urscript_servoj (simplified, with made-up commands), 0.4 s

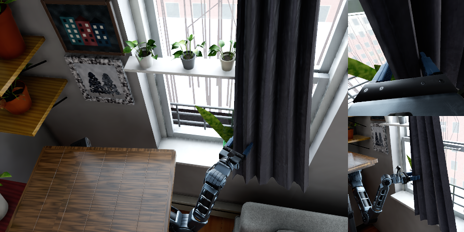R joints 109 50 -24 118 -115 67 -5, 502 -567 1204, 85 -52 0, -52 -85 1, 71. Torso joints 240. Camera -244 -445 2310, 62 14 -77, 10 -99 -10
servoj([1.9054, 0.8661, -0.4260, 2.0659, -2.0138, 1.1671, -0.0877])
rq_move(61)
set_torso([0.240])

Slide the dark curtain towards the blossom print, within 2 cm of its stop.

servoj([1.8882, 0.9113, -0.4127, 1.9154, -1.9637, 1.1233, -0.1867])
rq_move(117)
